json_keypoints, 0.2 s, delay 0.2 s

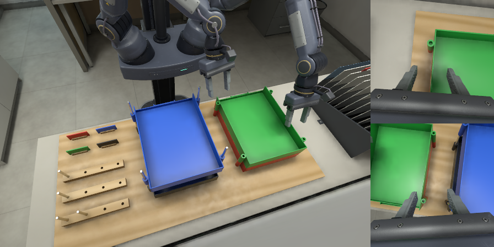R 450 112 225, 40 10 -91, 23 -97 0, 60. L 600 393 126, 42 0 -91, 0 -100 0, 60. Base. Camera 861 -148 749, -50 17 -85, 28 96 3
{"right": {"points": [401.6, 100.8, 334.3, 440.9, 151.4, 225.2, 459.4, 73.2, 225.2]}, "left": {"points": [549.2, 393.0, 235.0, 600.1, 353.2, 126.2, 599.8, 433.0, 126.2]}, "base": [0.0, 0.0, 0.000]}

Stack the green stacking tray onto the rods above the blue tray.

{"right": {"points": [419.3, 150.6, 264.5, 469.1, 192.3, 155.9, 470.7, 111.9, 155.5]}, "left": {"points": [549.0, 392.9, 234.8, 599.8, 353.2, 126.0, 599.5, 433.0, 126.0]}, "base": [0.1, 0.0, 0.000]}
